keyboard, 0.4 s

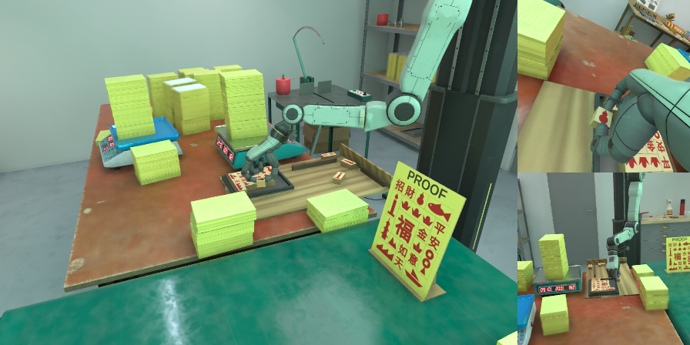R -16 591 1125, 2 99 -16, -100 2 2, 13, tips 23 34 128, 24 78 130, 8 54 76, -14 52 68. Base. Camera 1439, -2 44 90, 100 4 0

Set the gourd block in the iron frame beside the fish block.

> d9 f2 w19 k1 e25 l2 x13
